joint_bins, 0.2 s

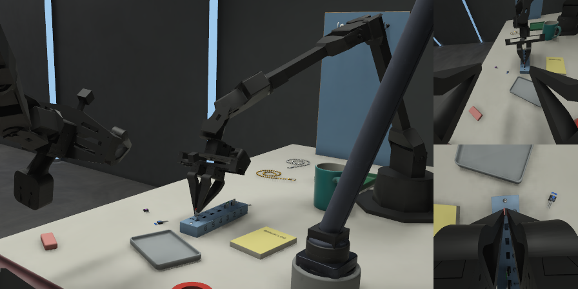R joints 53 22 98 27 45 122, 302 -42 48, -8 42 -90, 100 8 -5, 3. L joints 35 -18 139 100 34 50, 304 164 209, 31 -89 -34, -94 -24 -23, 66. Camera -307 599 367, 65 -73 -21, -75 -67 2

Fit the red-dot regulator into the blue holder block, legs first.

128 130 131 130 124 125 0 128 128 128 128 128 128 255
